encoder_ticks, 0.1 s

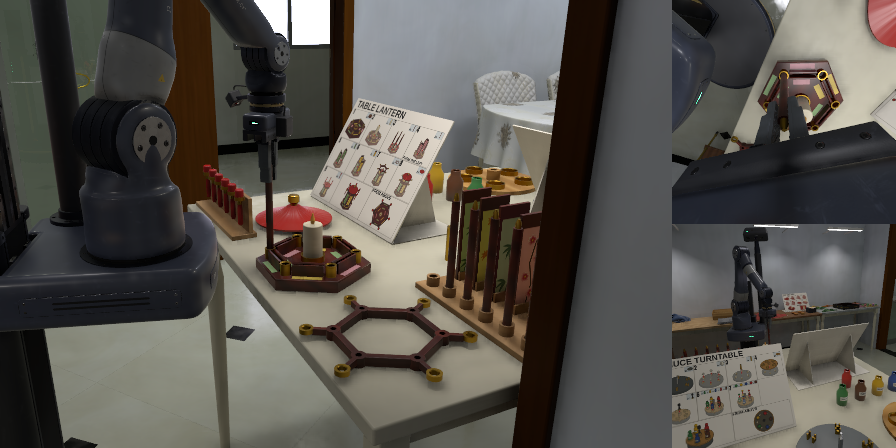R joints -46 18 115 0 47 74, 274 222 194, -1 0 -100, 47 88 -1, 13. Torso joints 541. Base. Camera 216 -892 483, 16 93 -33, 99 -16 1
1526,2256,3359,2049,2581,2891,13,541,0,0,2048

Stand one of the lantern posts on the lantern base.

1526,2263,3363,2050,2570,2891,7,541,0,0,2048
